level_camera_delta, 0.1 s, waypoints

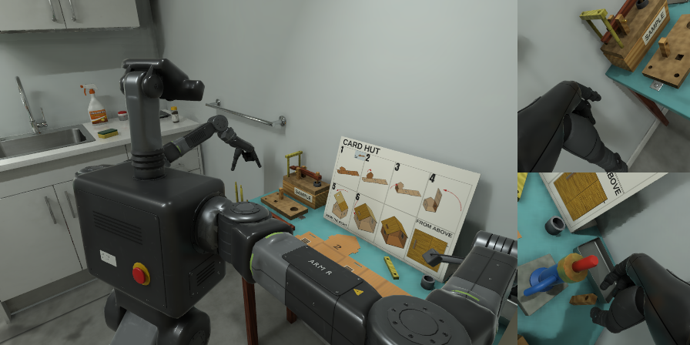R 466 545 483, 22 97 -14, 53 0 85, 17, tips 15 24 124, 15 70 125, 7 44 74, -10 40 66, -21 39 60. L -78 519 1236, 0 100 0, -98 0 -19, 72, tips 15 12 123, 15 -106 124, 6 -43 74, -10 -40 66, -21 -39 59. Base. Camera 623, -2 41 91, 100 5 0

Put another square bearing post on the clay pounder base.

R498520502500489500499t500500500i500499500m500499500r500500500l500500500 L500500501500499500500t500500500i501500500m500500500r500500500l501500500 B500500500
